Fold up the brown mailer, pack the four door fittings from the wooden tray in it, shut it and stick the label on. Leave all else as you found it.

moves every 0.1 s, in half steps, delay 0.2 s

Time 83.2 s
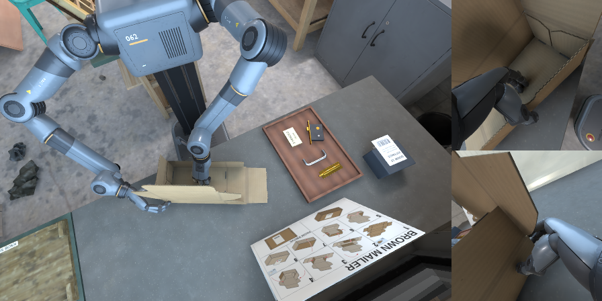C567 R424707290580549534530515406055t515512624i527584625m506583625r484580621e327633352 L463714320507593535519464591062t517489623i528408623m506413624r484418621e518595360

Re500498500
R509502502500502498500e502486491
Rt502500500i500499500e505482487
Re507480484
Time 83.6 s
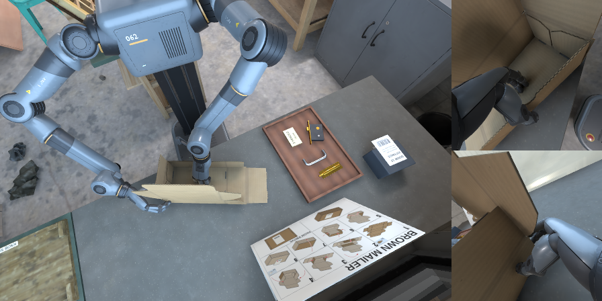C567 R424707290581549533530515406056t515511623i527583625m506583625r484580621e328633351 L463714320507593535519464591062t517489623i528408623m506413624r484418621e518595360

Re507478484
Re508478482
R506504501e510474481
Re514472479
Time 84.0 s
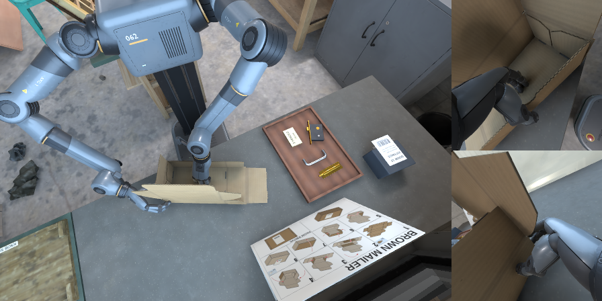C567 R424707290581549533530515406056t515511623i527583625m506583625r484580621e329627347 L463714320507593535519464591062t517489623i528408623m506413624r484418621e518595360

Re516470478
Re518470478
R504502499500504502500e520470477
R500502498498514500500e498486500
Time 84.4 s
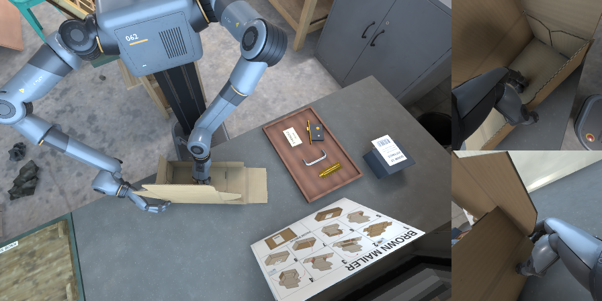C567 R424707290581548533530515406056t515510623i527583625m506583625r484580621e332621342 L463714320507593535519464591062t517489623i528408623m506413624r484418621e518595360

R492502500498526500500e478504521
R488502502498530502500t502500501i500502500m500502500r500505500e479496519
R486502503498532502500t502499501i500503500m500503500r499506500e491480506
R486502503500540502500m500503500e507476492
